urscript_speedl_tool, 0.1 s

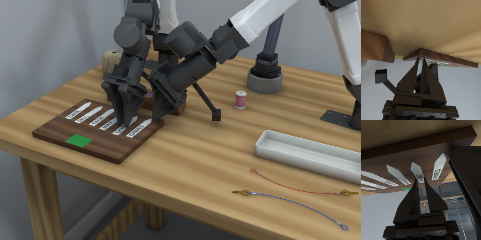R -122 528 944, -26 79 -55, 90 -1 -43, 16. L -45 528 980, -75 65 13, -19 -2 -98, 10. Camera 556, 1 48 88, 100 -2 0

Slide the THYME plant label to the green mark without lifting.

speedl(in_tool([-0.022, 0.000, 0.018, 0.00, -0.05, -0.02]), a=5) # right
rq_move(236) # right
speedl(in_tool([-0.007, 0.003, 0.009, -0.02, -0.11, 0.02]), a=5) # left
rq_move(219) # left
